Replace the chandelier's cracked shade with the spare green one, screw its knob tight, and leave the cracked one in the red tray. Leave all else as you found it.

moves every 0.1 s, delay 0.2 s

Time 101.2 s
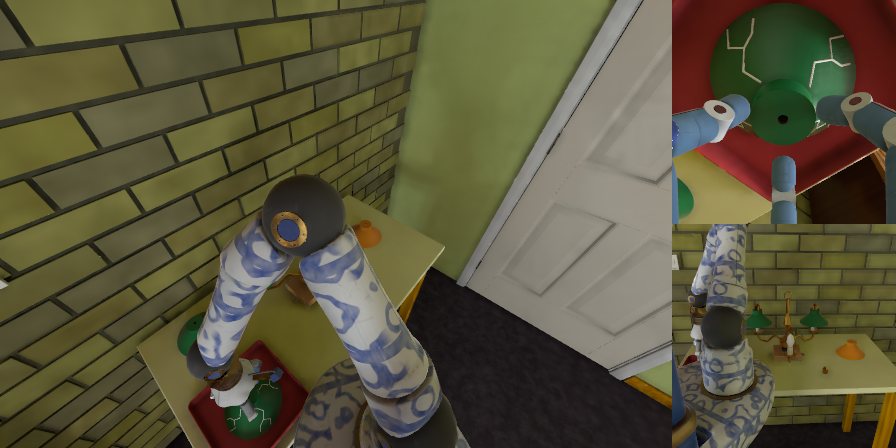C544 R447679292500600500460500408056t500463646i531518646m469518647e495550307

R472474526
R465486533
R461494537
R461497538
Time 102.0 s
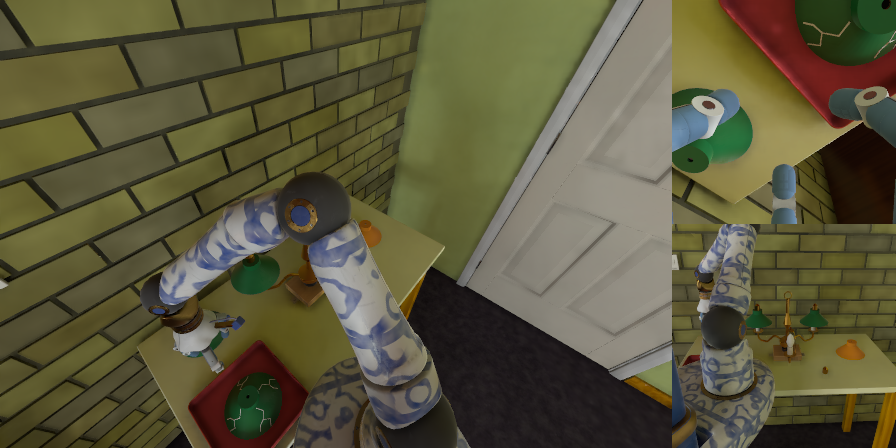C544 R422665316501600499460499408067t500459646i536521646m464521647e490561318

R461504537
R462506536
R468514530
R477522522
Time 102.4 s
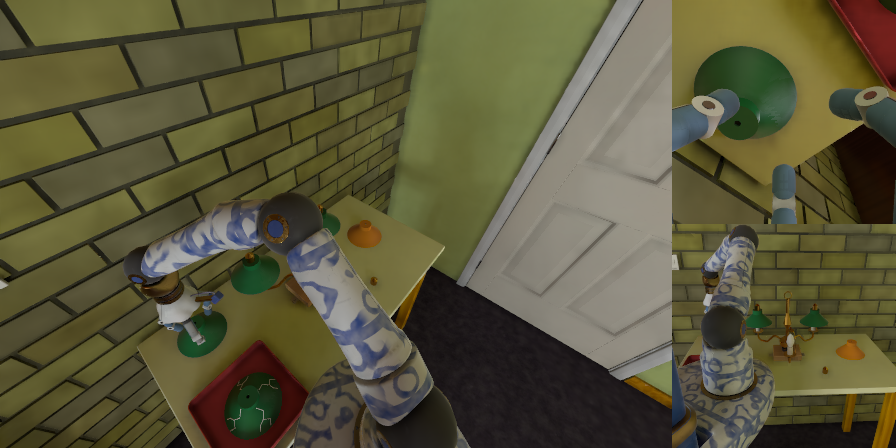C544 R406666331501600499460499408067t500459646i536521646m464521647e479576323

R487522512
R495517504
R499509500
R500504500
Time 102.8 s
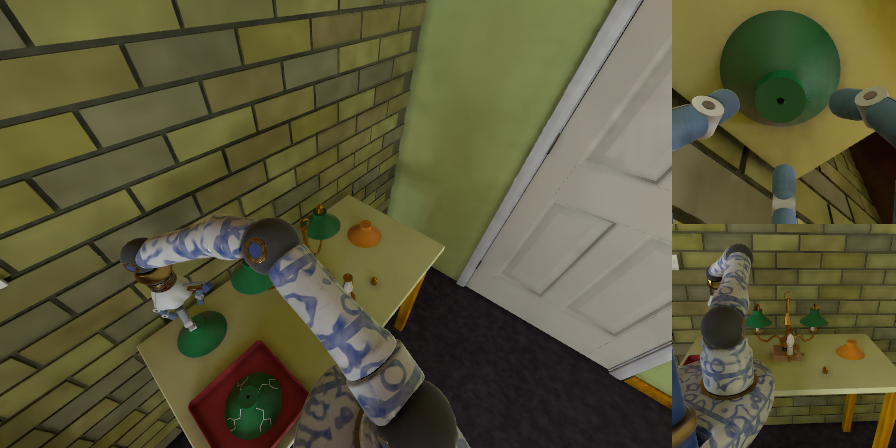C544 R398674339501600499460499408067t500459646i536521646m464521647e473586323

hold
hold
R499505500
R498513500
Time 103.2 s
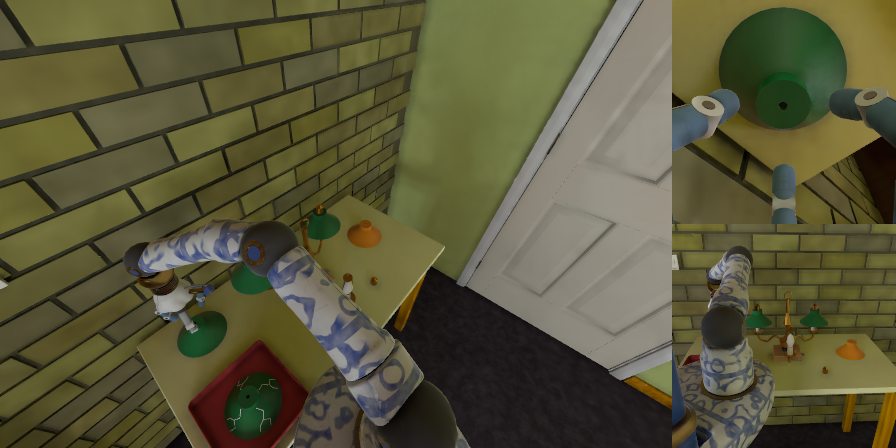C544 R398675339500600500460500408067t500459646i536521646m464521647e473586323

R498520499
R499523499e496515504
R500520500
R500516500
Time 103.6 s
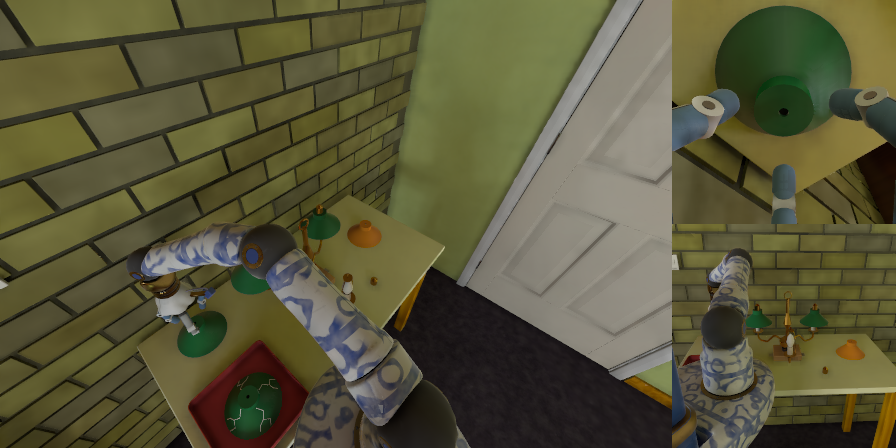C544 R397681339500600500460500408067t500459646i536521646m464521647e472590324

R500508499
R500503499
hold
hold
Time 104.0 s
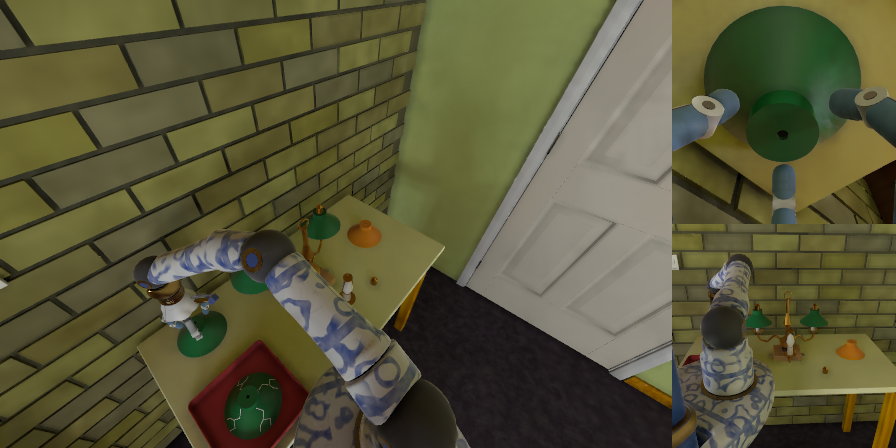C544 R397687339500600500460500408067t500459646i536521646m464521647e471593325

Rt500505500i495498500m505497500
Rt500511500i491495500m510494500
Rt500511500i490494500m510494500
Rt500503500i496498500m504498499
Rt500507498i491494497m510495496
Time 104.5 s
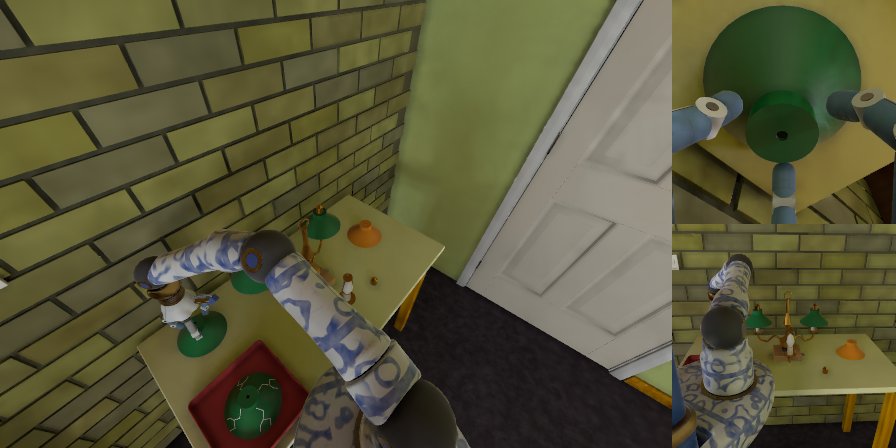C544 R397687339500600500460500408054t500466646i531518646m470517647e471593325

Rt500512496i485491494m516490493
Rt500516495i481489492m519489492
Rt500514495
Ri483491493
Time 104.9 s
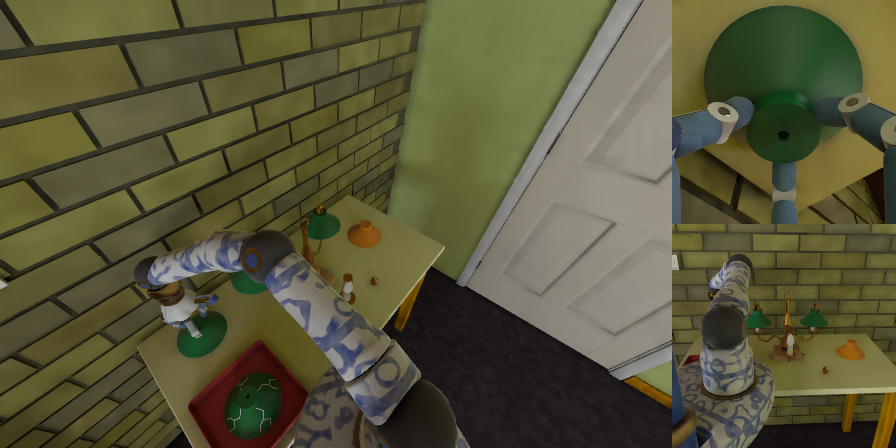C544 R397687339500600500460500408043t500470646i526514645m475515645e471593325

hold
hold
R500494500
R502487500
R505477498
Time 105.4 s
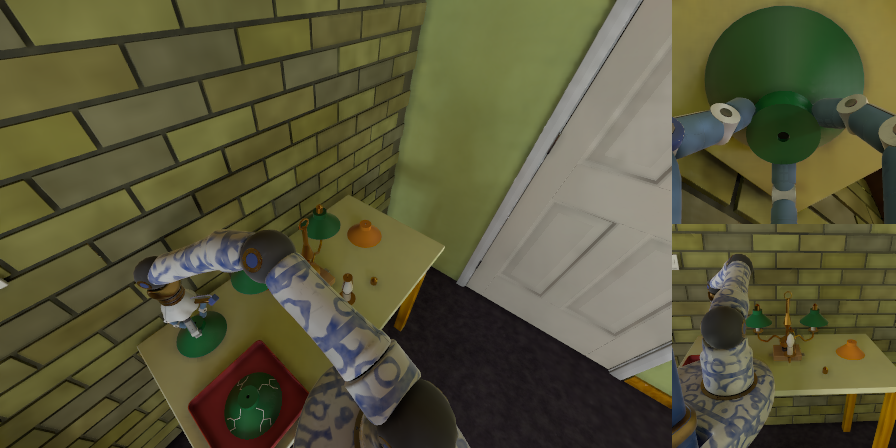C544 R397686339500600500460500408042t500470646i525515645m475514645e471592324

R510469495
R517460492
R524456490
R528455488
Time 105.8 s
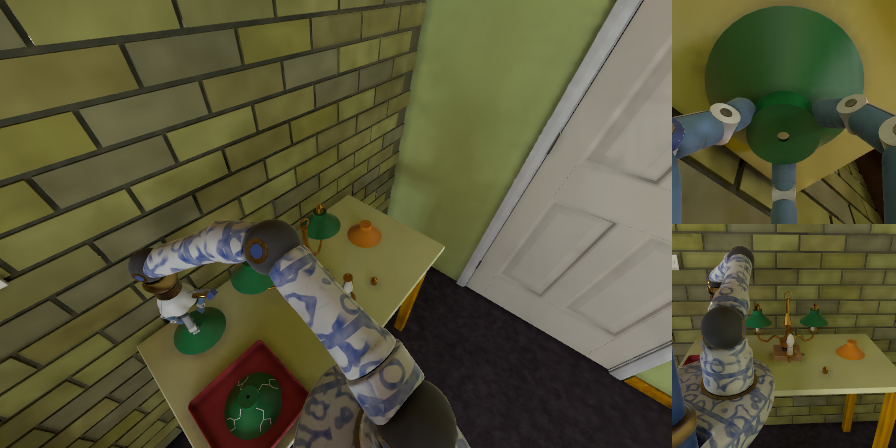C544 R401674337500600500460500408042t500470646i525515645m475515645e476582324

R529456487
R531457488
R533458491
R537460495
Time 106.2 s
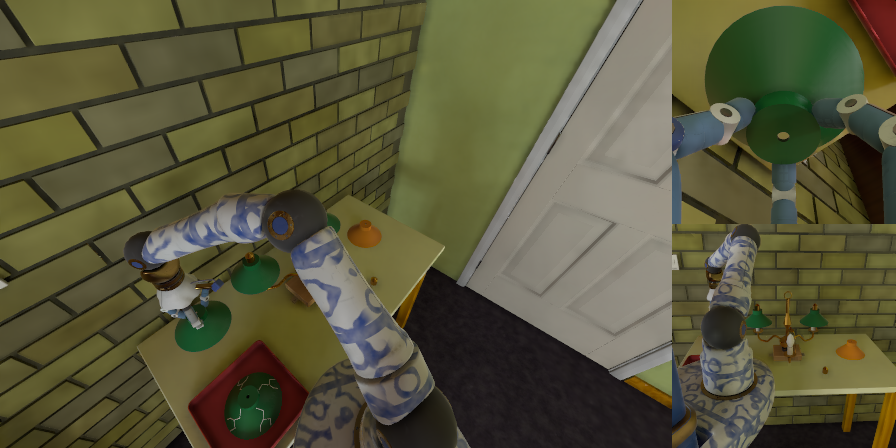C544 R413656332499600500460500408042t500470646i525515645m475515645e489565321

R540463499e538471489
R543467504e539473488
R545470508e539475485
R546472511e538477482
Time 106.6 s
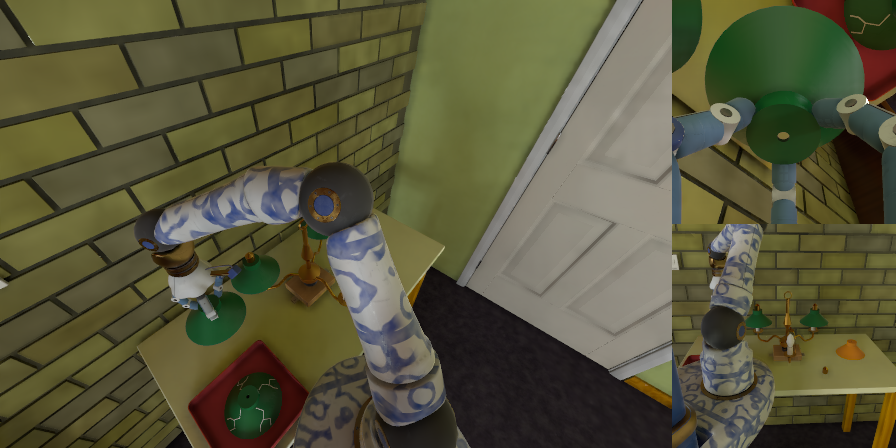C544 R429641331499600500460500408042t500470646i525515645m475515645e505552316

R546474513
R546476514
R547476515
R548476515
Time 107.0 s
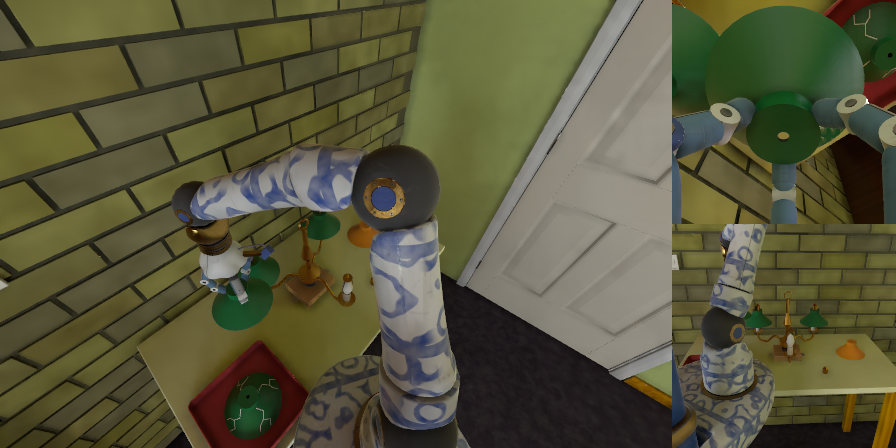C544 R448630336499600500460500408042t500470646i525515645m475515645e520543306

R548478515
R549481515
R550485515
R552491515
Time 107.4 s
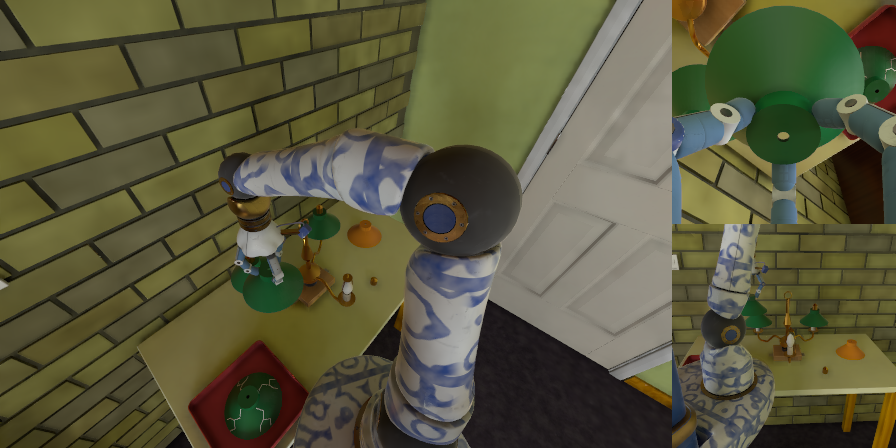C544 R468621342499600500460500408042t500470646i525515645m475515645e529536292

R551498515
R552505516
R550511515
R549518515
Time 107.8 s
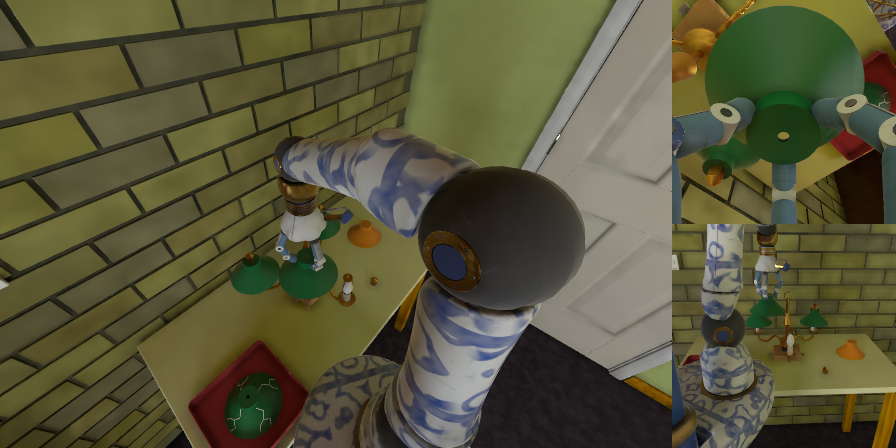C544 R490620348499600500460499408042t500470646i525515645m475515645e528534281

R544523513
R532531509
R519537505
R507535502
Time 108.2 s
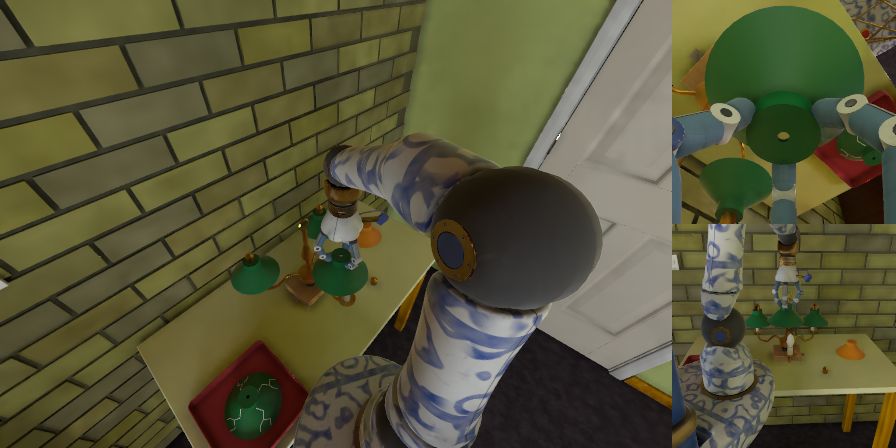C544 R506628353499600499460499408042t500470646i525515645m475514645e530534282

R501529501
R500522500
R500516500
R500508499
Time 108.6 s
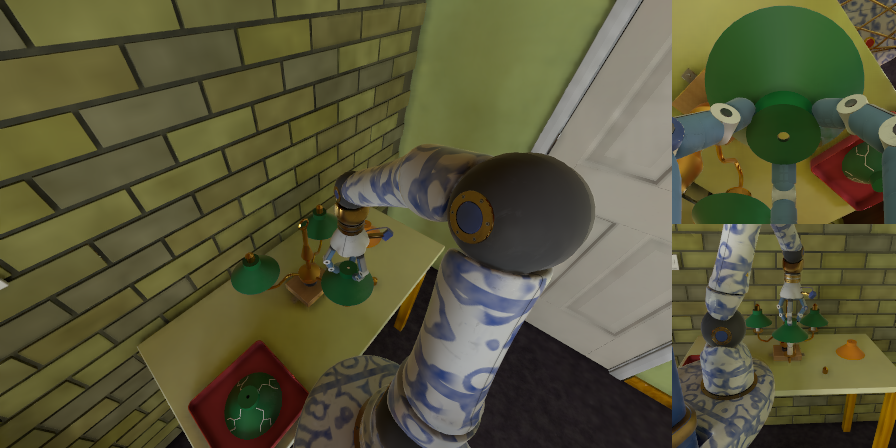C544 R509643354500600499460499408042t500470646i525515645m475514645e538537292

hold
hold
hold
R500501501
